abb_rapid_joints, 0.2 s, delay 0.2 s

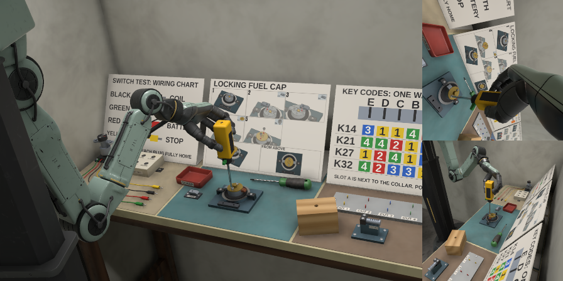R joints 30 5 127 -19 -81 -37, 476 -334 208, -14 -64 -75, 98 -22 1, 36, tips 17 29 148, 26 83 149, 5 84 149, -16 85 146. Torso joints 705. Camera -899 -640 949, 86 21 -46, 15 -98 -16
MoveAbsJ [29.9,4.7,126.7,-19.0,-81.1,-37.2], vmax, fine, tool0;
g_MoveTo 35.7;
Set_thumb [16.6,28.7,148.1];
Set_index [26.2,82.9,149.4];
Set_middle [4.7,84.0,149.4];
Set_ring [-16.1,84.7,145.7];
Set_torso [705.0];

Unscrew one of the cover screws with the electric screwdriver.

MoveAbsJ [30.3,4.4,125.6,-18.6,-81.0,-37.3], vmax, fine, tool0;
g_MoveTo 20.9;
Set_thumb [22.7,62.8,137.1];
Set_index [26.6,64.2,144.5];
Set_middle [5.1,73.7,146.4];
Set_ring [-15.5,79.4,144.5];
